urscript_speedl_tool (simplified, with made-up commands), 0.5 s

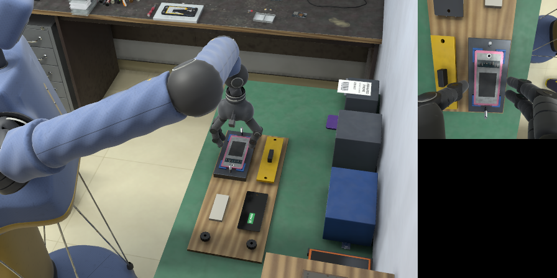R 22 1238 1336, -1 100 1, -97 -1 25, 78, tips 0 -51 177, 15 49 178, -15 50 178. Camera 2140, -4 68 74, 100 5 0

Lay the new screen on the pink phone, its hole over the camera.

speedl(in_tool([0.000, 0.000, -0.007, 0.00, 0.00, 0.00]), a=5)
rq_move(123)
set_thumb([0.000, 0.000, 0.000])
set_index([0.000, 0.000, 0.000])
set_middle([0.000, 0.000, 0.000])
